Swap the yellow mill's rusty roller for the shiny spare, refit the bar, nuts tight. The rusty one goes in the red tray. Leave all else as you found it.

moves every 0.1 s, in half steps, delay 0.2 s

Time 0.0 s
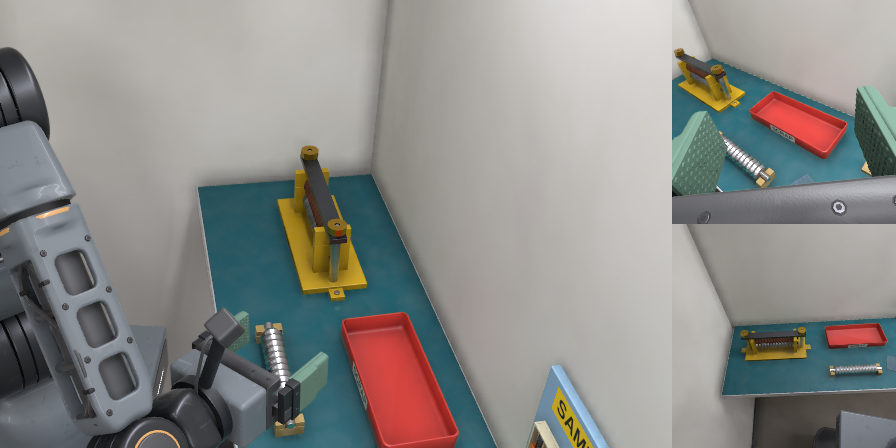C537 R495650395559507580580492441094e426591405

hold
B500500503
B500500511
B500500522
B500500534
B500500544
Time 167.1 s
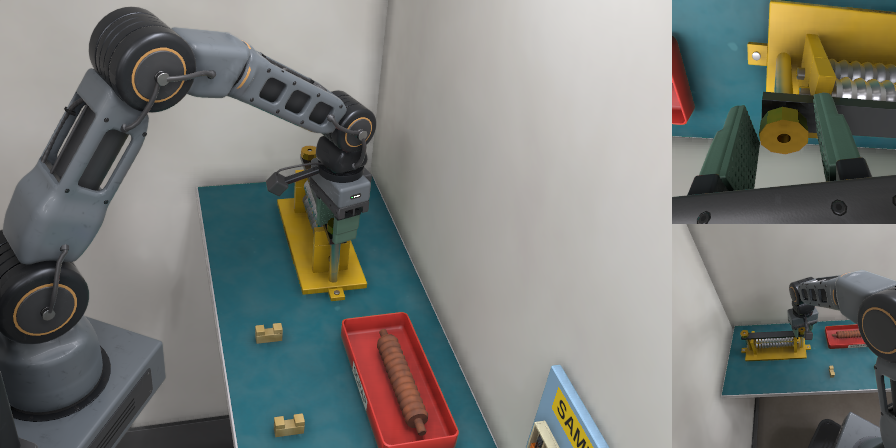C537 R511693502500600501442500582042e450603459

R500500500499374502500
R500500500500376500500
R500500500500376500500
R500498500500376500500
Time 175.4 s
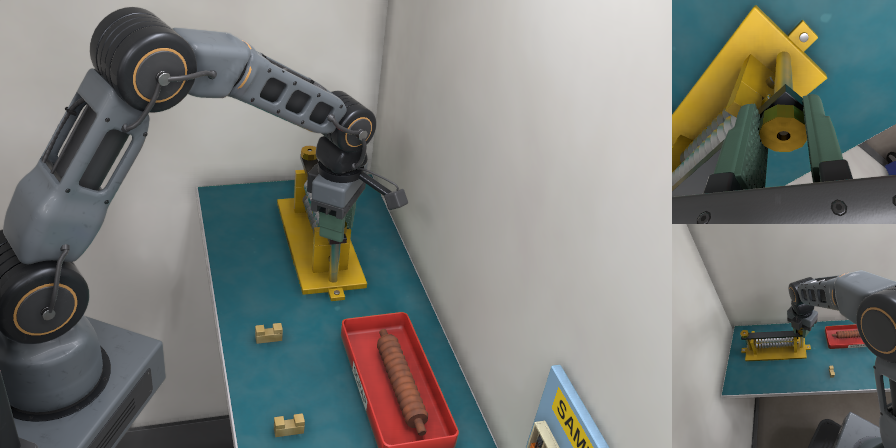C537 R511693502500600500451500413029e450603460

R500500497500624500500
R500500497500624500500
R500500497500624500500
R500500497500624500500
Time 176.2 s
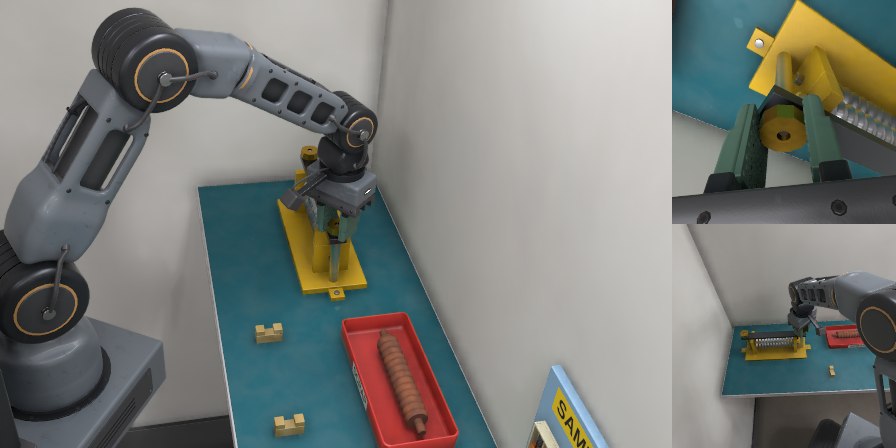C537 R511694502500600500426500567029e451604460

R497500498500626500500
R497500498500624500500
R497500498500624500500
R496500499500624500500
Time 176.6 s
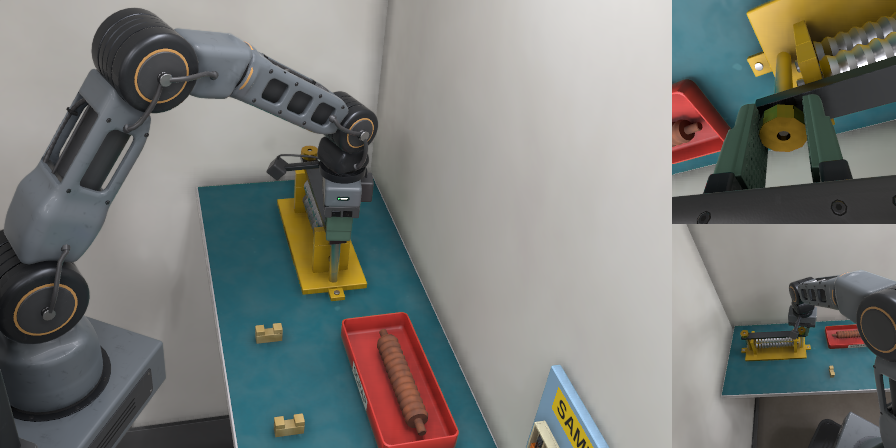C537 R511694502500600500507500600029e451604460

R496500499500624500500
R497500500500624500500
R497500500500624500500
R497500500500624500500
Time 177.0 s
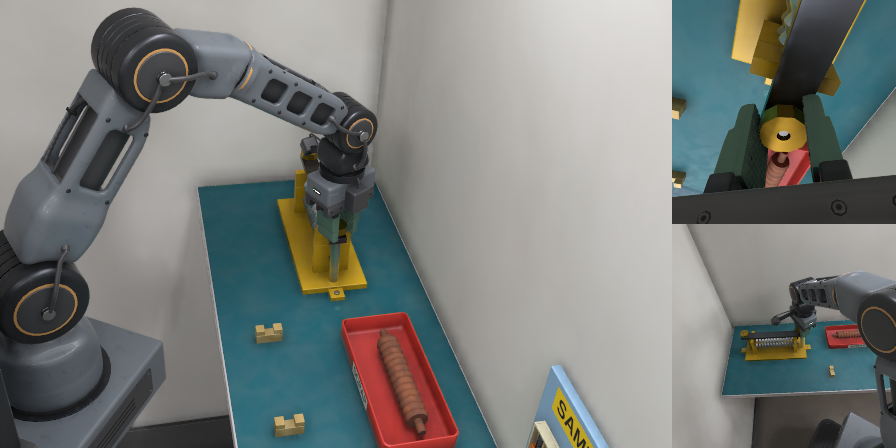C537 R511694502500600500582500557029e451603460

R497500500500624500513
R499500502500624500500
R499500502500616500500
R499500502500576500500
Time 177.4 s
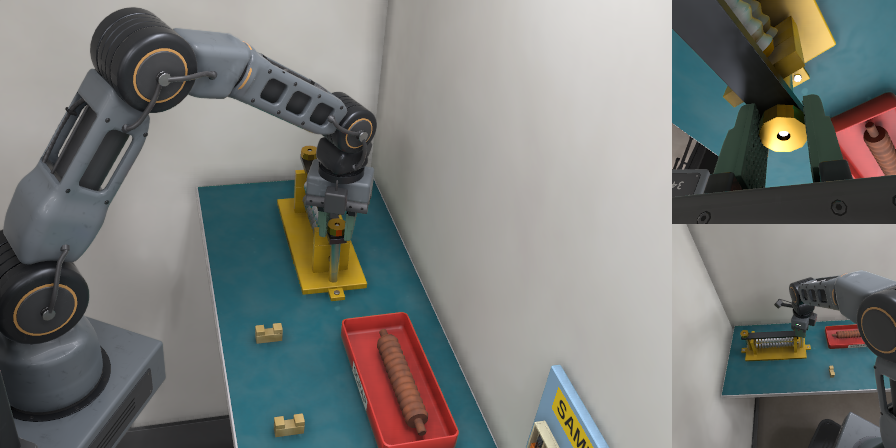C537 R511694502500600500596500472029e450603460

R500500500500522500500
R500500500500456500500
R500500500500404500500
R500500500500380500500
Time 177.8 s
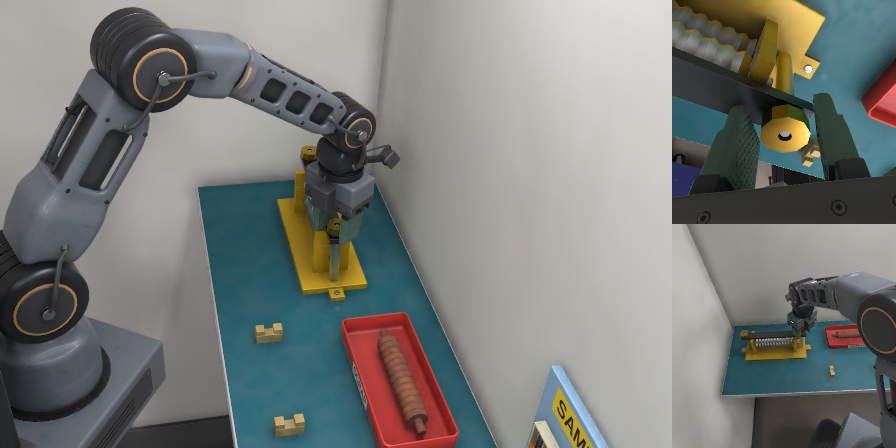C537 R511694502500600500578500437042e450603460

R500500500500376500500
R500500500500376500500
R500500500500376500500
R500500500500376500500
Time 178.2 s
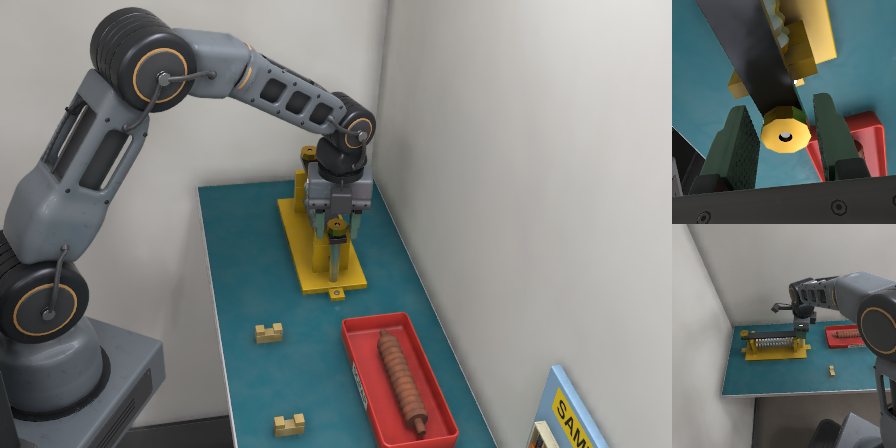C537 R511694502500600500599500517042e450603460

R500498500500378500500
R500498500500376500500
R500500500500376500500
R500500500498376499500
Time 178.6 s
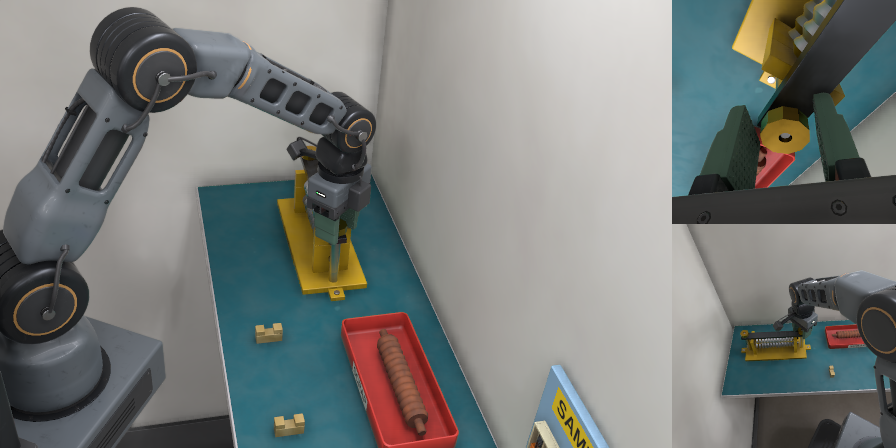C537 R511694502500600500549500587042e450603460

R500500500498376499500
R500500500500376500500
R500500500499376502500
R500500500500378500500
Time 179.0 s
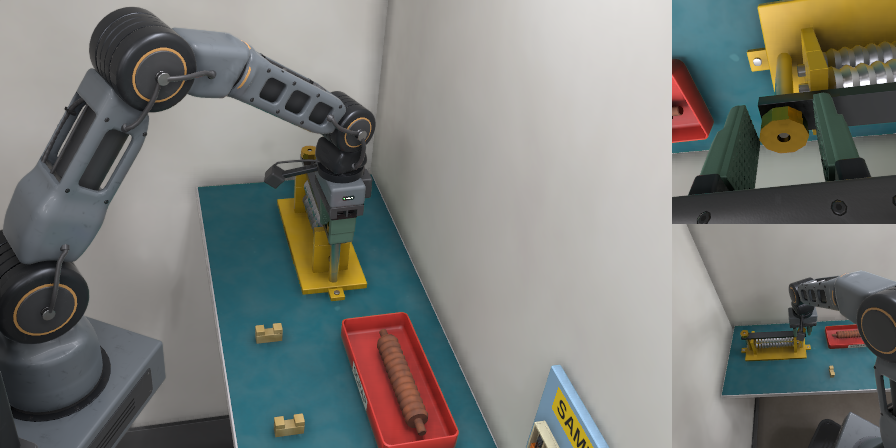C537 R511694502500600500462500593042e450603460

R500500500500378500477
R501500498500376500500
R500500500500382500500
R500500500500426500500
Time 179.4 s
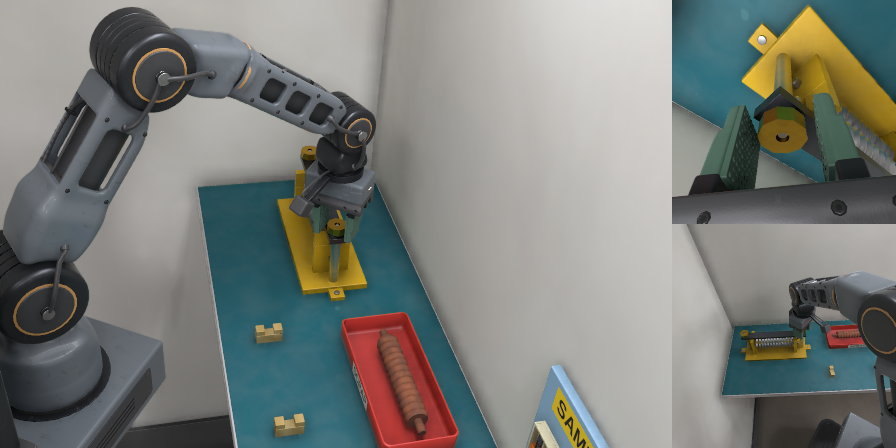C537 R511694502500600500404500529042e450603460

hold
R497500500500496500500
hold
hold
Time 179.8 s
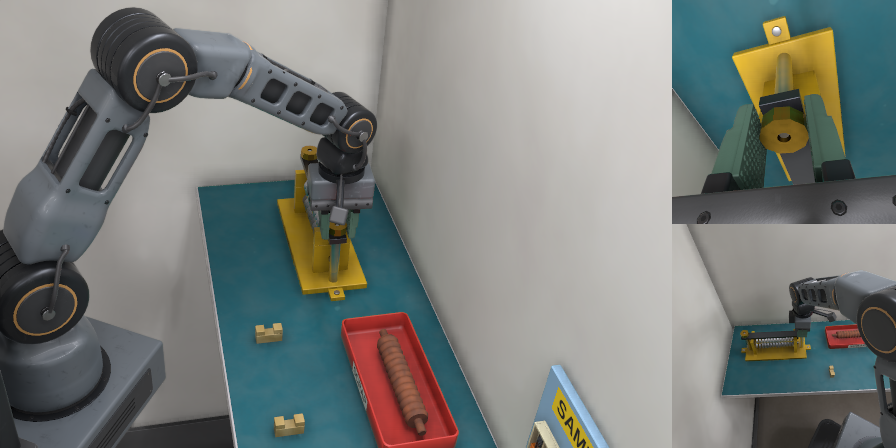C537 R511694502500600500401500485030e451603460

hold
R498500499500542500500
R498500499500582500500
R498500499500602500500
R497500500500604500500
R497500500500604500500
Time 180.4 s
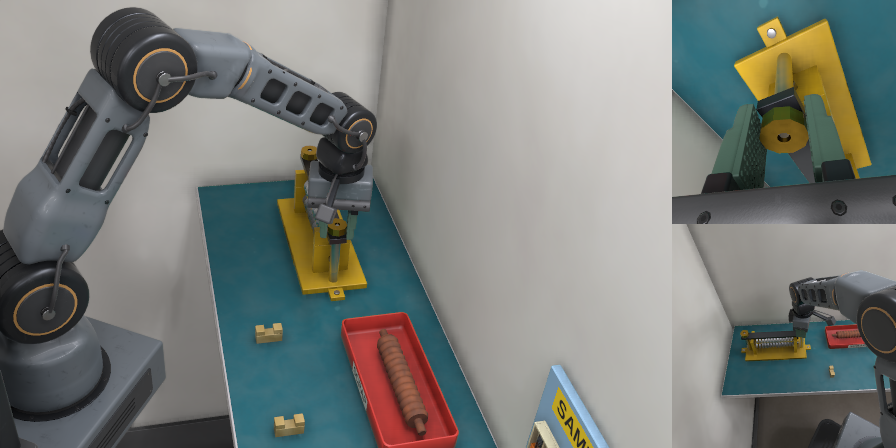C537 R511694502500600500401500512030e451603460

R500500500500604500500
R500500500500604500500
R500500500500604500500
R500500500500602500500
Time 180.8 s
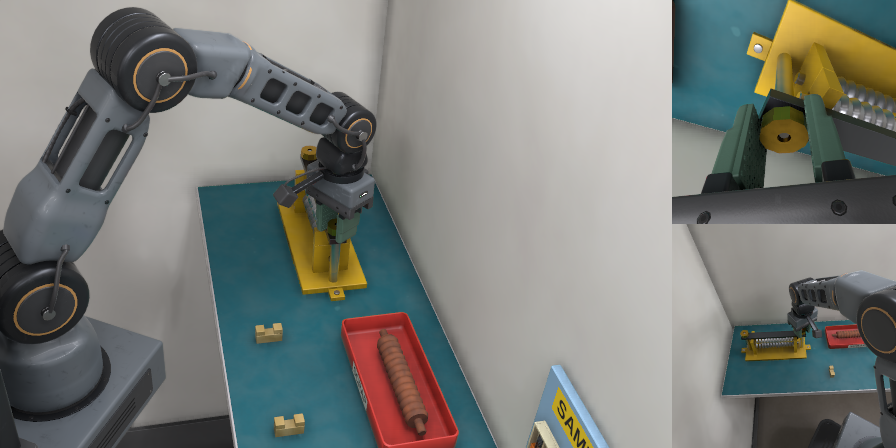C537 R511694502500600500435500576030e450603460

R500500500500600500500
R498500499500588500500
R498500499500574500500
R498500499500568500500
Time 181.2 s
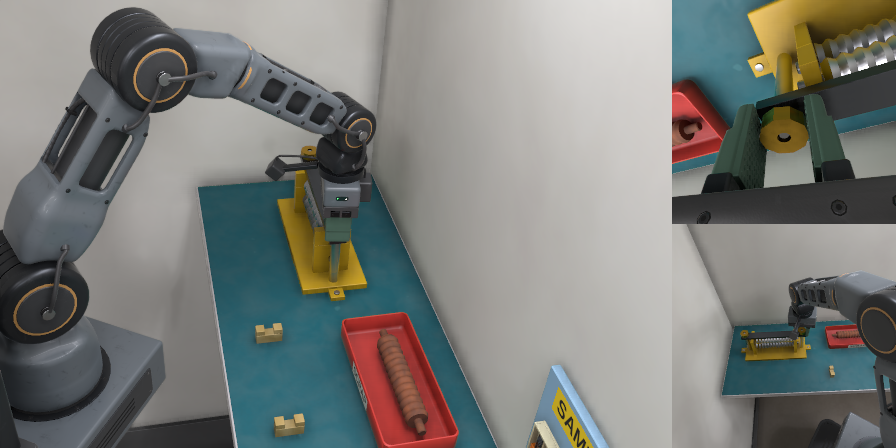C537 R511694502500600500503500600030e451604460

R498500499500566500500
R498500499500566500500
R498500499500568500500
R498500499500568500500
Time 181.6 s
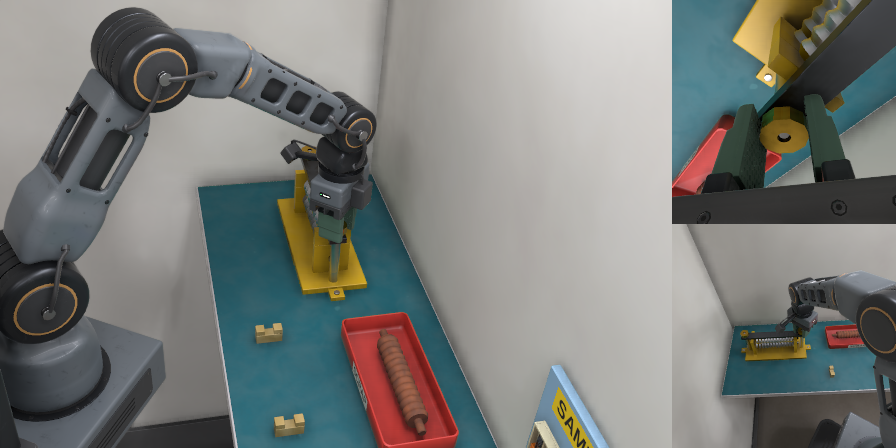C537 R511694502500600500552500585030e451604460

R498500499500568500500
R498500499500566500500
R498500499500566500500
R498500499500568500500
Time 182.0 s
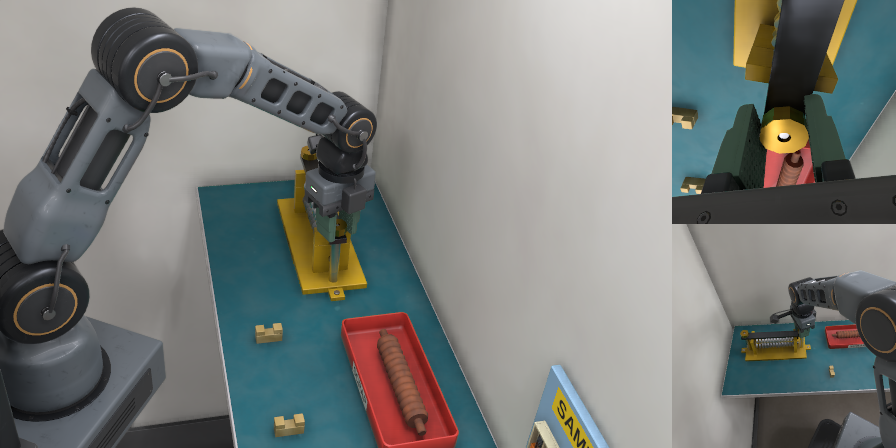C537 R511694502500600500586500551030e451604460

R498500499500566500500
R498500499500552500500
R500500500500488500500
hold
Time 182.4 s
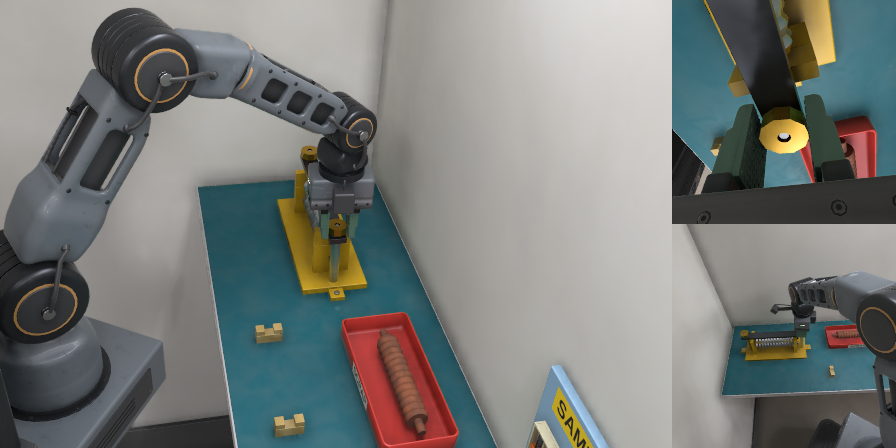C537 R511694502500600500600500508031e451604460

hold
hold
hold
R500500500500518500500
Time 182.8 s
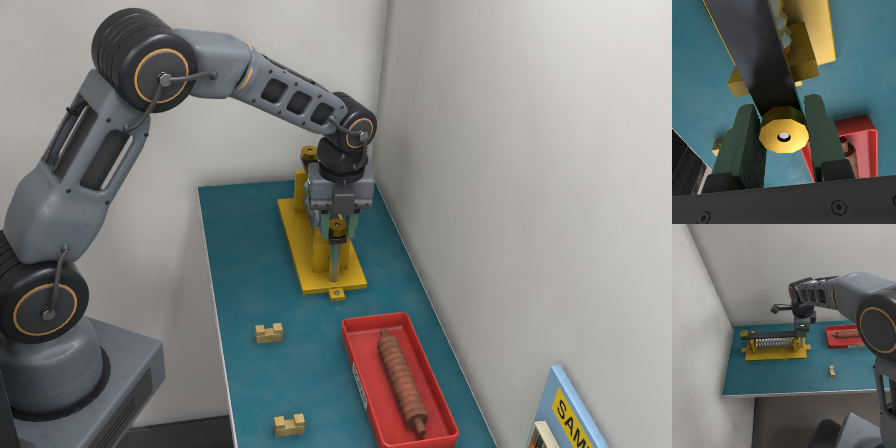C537 R511694502500600500599500512030e451604460

R500500500500540500500
R500500500500554500500
R500500500500558500500
R500500500500556500500
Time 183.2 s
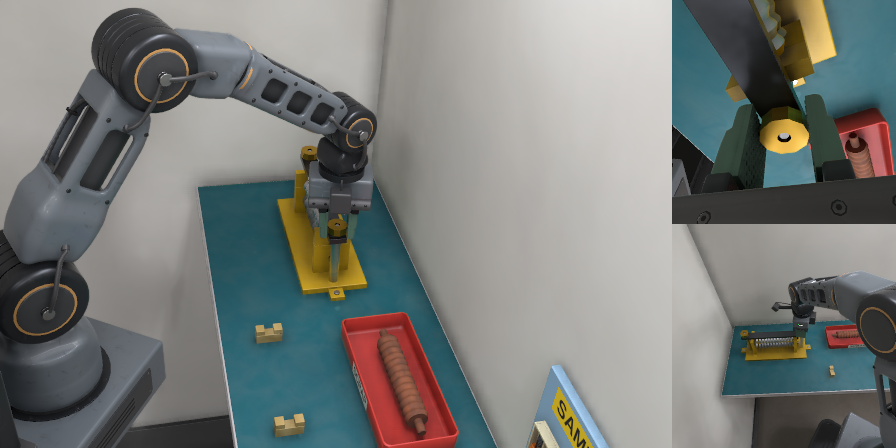C537 R511694502500600500600500496031e451604460

R498500499500550500500
R498500499500532500500
hold
R499500502500506500500
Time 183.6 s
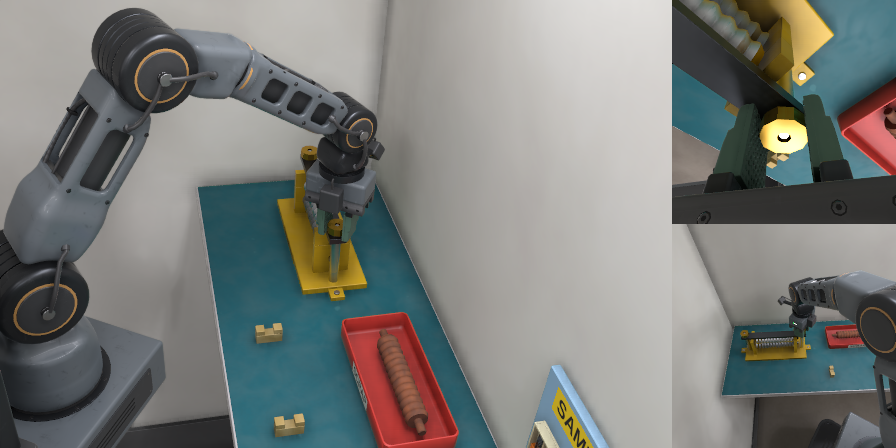C537 R511694502500600500592500461029e451604460

hold
R500500500500506500515
hold
R500500500500504500500
hold
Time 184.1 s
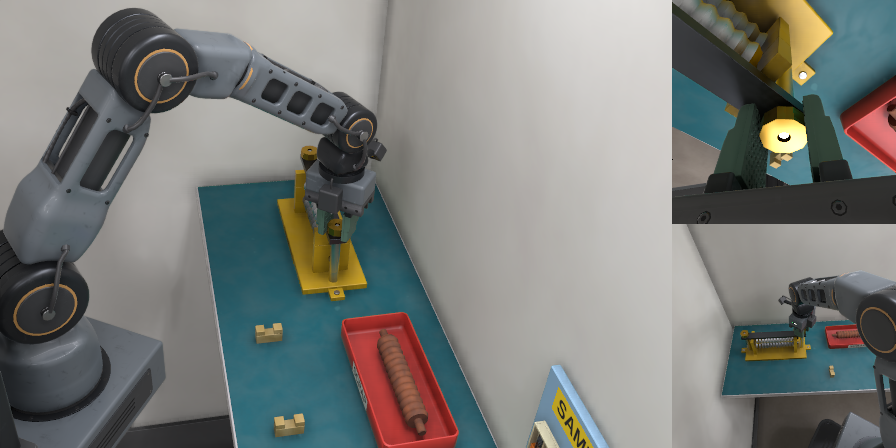C537 R511694502500600500591500459028e451604460

hold
hold
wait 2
R500482500501500498540
R499462502504500495540
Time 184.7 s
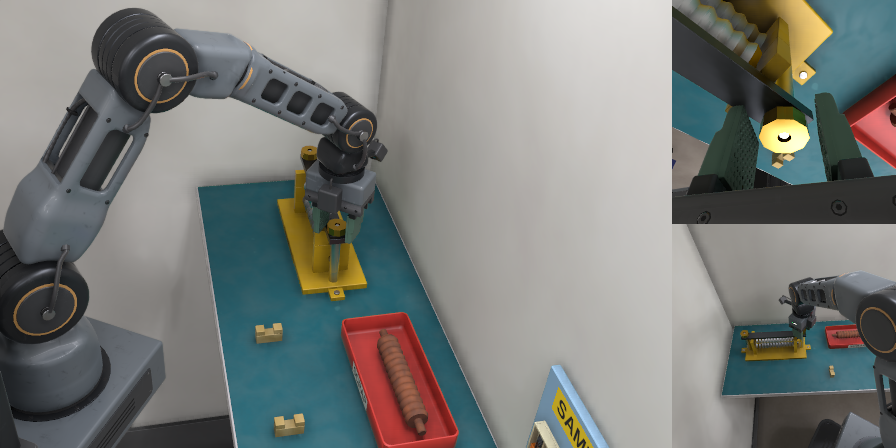C537 R511694502500600500591500458044e451604460

R492438504509500491540
R483426510515500486540
R463426520521500478537
R443434528524500473500
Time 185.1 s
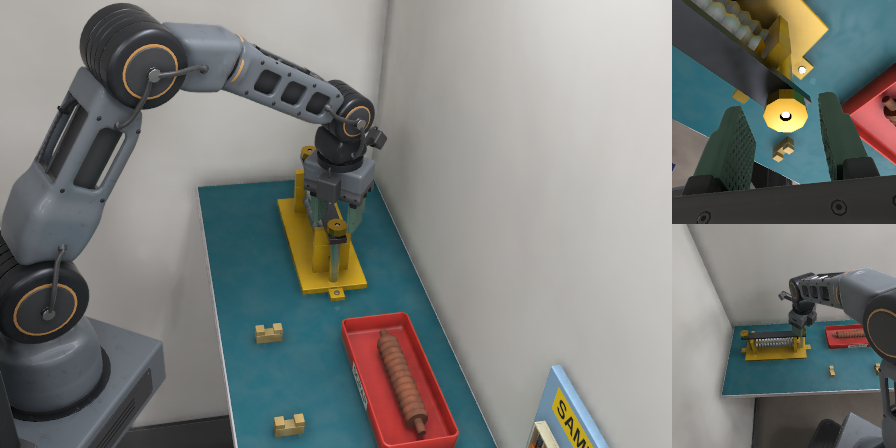C537 R511687502503600503591498458052e447601457

R435446532527500473500
R437456529526500474500
R452470522518500481500
R469480515514500488500
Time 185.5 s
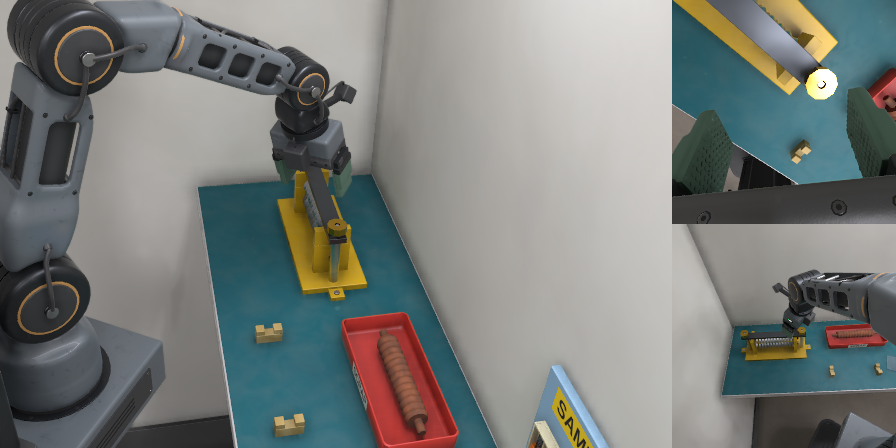C537 R500673508521596520589490457084e431593448

R487490508
hold
hold
hold
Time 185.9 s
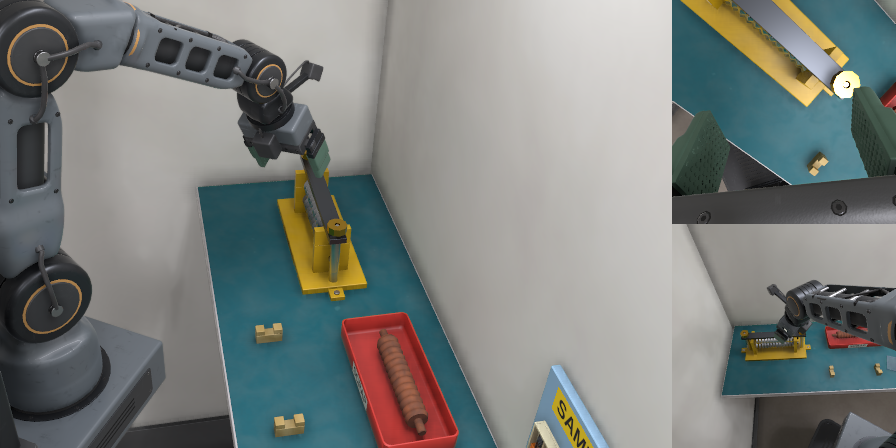C537 R493668511530591530588485455089e422591442

hold
hold
hold
hold
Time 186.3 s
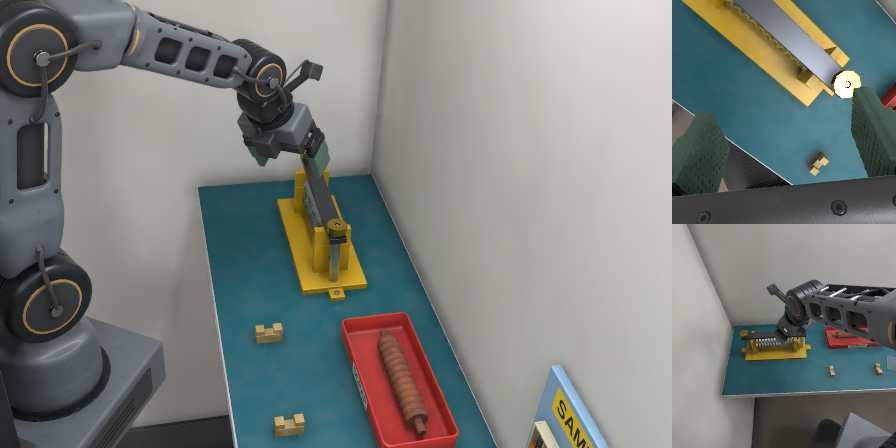C537 R493668511530591530588485455089e422591442

hold
hold
hold
hold
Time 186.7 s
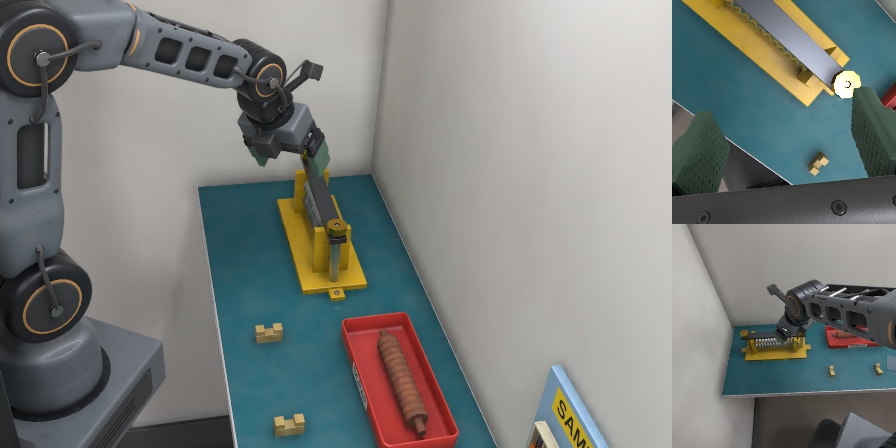C537 R493668511530591530588486455089e422591442

done
